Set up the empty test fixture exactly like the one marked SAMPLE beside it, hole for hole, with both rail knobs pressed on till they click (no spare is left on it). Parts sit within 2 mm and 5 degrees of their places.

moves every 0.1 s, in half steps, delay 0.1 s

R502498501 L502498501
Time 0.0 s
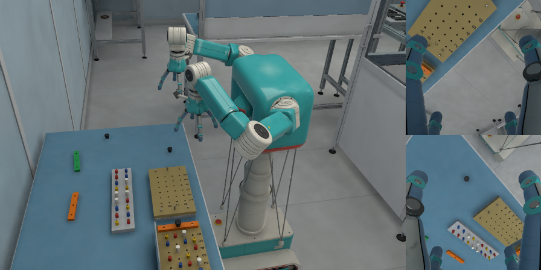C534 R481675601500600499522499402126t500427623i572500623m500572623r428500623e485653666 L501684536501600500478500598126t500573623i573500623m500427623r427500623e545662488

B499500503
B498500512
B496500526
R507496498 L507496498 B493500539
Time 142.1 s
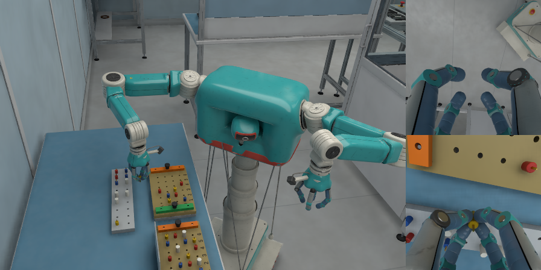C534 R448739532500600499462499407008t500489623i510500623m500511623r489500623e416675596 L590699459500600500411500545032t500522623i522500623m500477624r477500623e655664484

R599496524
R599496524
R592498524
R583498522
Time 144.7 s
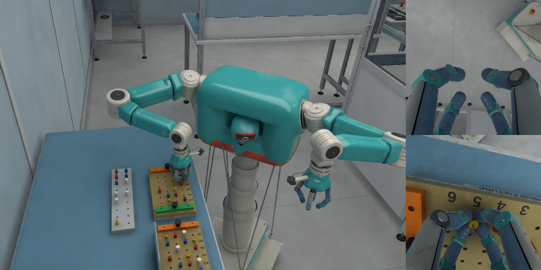C534 R487747541501600499462500407009t500489623i511500624m500512623r488500623e424683576 L590699459500600500411500545032t500522623i522500623m500477624r477500623e656664484

R500478500t500496500i504500500m500504500r496500500
R497460500t500495500i506500499m500505500r495500500
R475448502
R445448507r498500500
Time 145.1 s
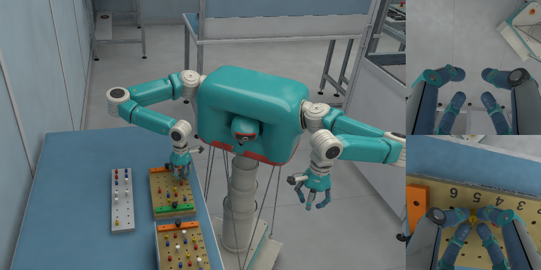C534 R487744541501600499462500407016t500485623i514500624m500514623r485500623e424681576 L590699459500600500411500545032t500522623i522500623m500477624r477500623e656664484

R417464509
R400484511
R393494510
R391496509
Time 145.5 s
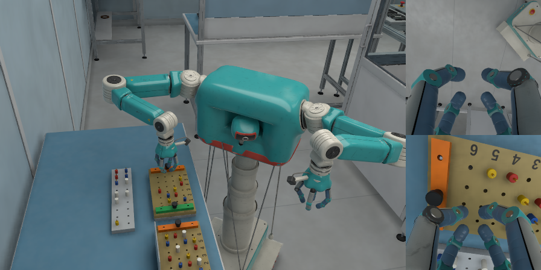C534 R473736542500600499462499407022t500482623i518500623m500517623r483500623e417674592 L590699459500600500411500545032t500522623i522500623m500477624r477500623e656664484

R391496509
R393498510500500500500
R396504510e498486553
R407510509e501486537
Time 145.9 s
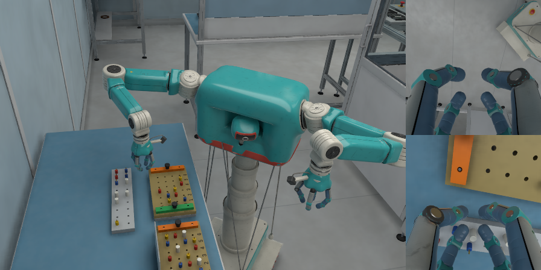C534 R447736544501600499462500407022t500482623i518500623m500517623r483500623e415671609 L590699459500600500411500545032t500522623i522500623m500477624r477500623e656664484

R432516507e501496521
R461520504e500506510
R483514504e499508504
R496504502
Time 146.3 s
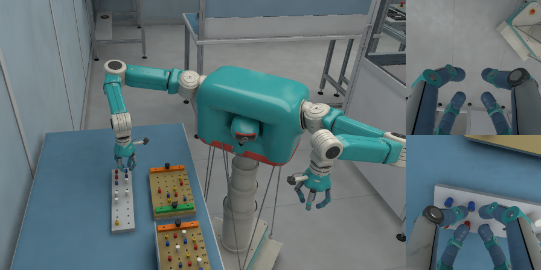C534 R432740546501600499462500407022t500482623i518500623m500517623r483500623e415670615 L590699459500600500411500545032t500522623i522500623m500477624r477500623e655664484

hold
hold
hold
hold
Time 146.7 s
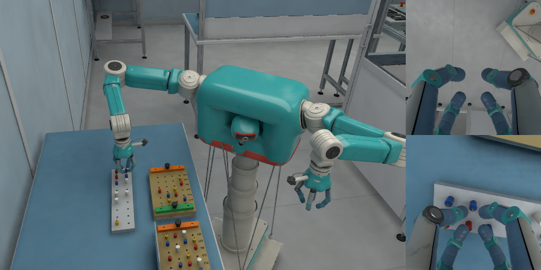C534 R431741546500600499462500407022t500482623i518500623m500517623r483500623e414670615 L590699459500600500411500545032t500522623i522500623m500477624r477500623e656664484

hold
R504496501
hold
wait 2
R499512502
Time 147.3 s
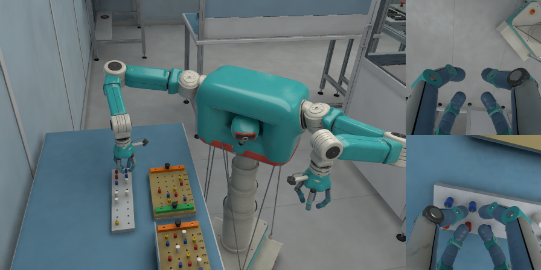C534 R431741546500600499462500407022t500482623i518500623m500517623r483500623e414670615 L590699459500600500411500545032t500522623i522500623m500477624r477500623e656664484

R499530502
R499534502
R500528503
R500518503
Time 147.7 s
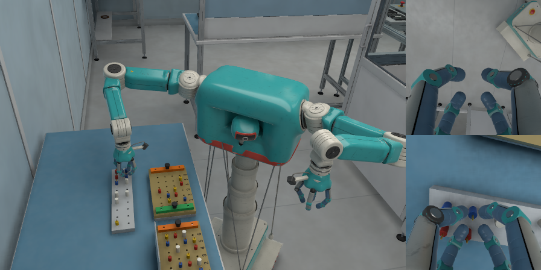C534 R431746546501600499462500407022t500482623i518500623m500517623r483500623e414673614 L590699459500600500411500545032t500522623i522500623m500477624r477500623e656664484

R500512503
hold
hold
Rt500504500i496500500m500496500r504500500
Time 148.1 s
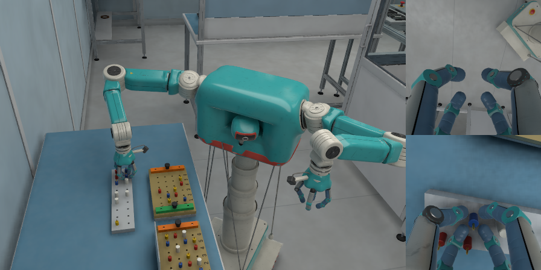C534 R431750546501600499462500407022t500482623i518500623m500517623r483500623e414674613 L590699459500600500411500545032t500522623i522500623m500477624r477500623e656664484

Rt500505500m500495500r505500500
Rt500505500i495500500m500495500r505500500
Rt500505500i495500500m500495500r505500500
Rt500505500i495500500m500495500r505500500
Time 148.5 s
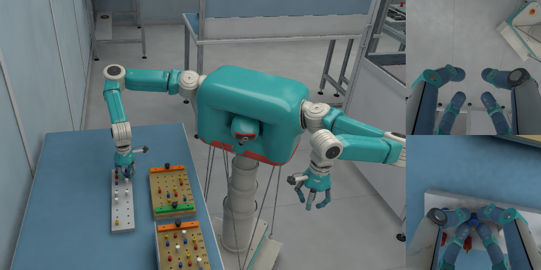C534 R431750546501600499462500407013t500487623i514500623m500514623r487500623e414674613 L590699459500600500411500545032t500522623i522500623m500477624r477500623e656664484

Rt500505500i495500500m500494500r505500500
Rt500502499i497500499m500497499r503500499
Rt500504497i494500496m500493496r506500496
hold
